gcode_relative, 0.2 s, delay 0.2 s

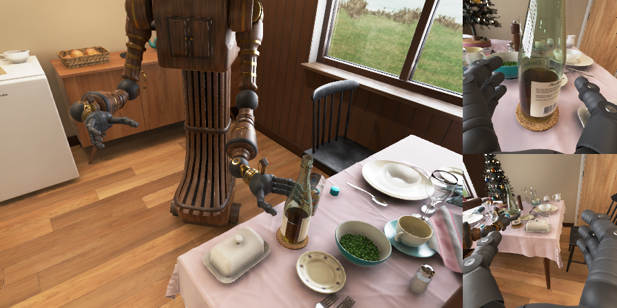R 641 -108 255, 50 86 2, 86 -50 -1, 110, tips 0 -65 145, 23 63 147, 0 63 147, -23 63 146. L 712 452 110, 68 73 2, 73 -68 0, 100, tips 0 60 145, 23 -58 147, 0 -58 146, -23 -58 146. Camera 1393 387 715, -83 -13 -55, -17 99 2

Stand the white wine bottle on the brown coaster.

T1 G91 G1 X0.0 Y0.0 Z0.0 A0.0 B0.0 C0.0 S110.9
T2 G91 G1 X-14.2 Y-26.9 Z9.6 A0.0 B0.0 C0.0 S101.2
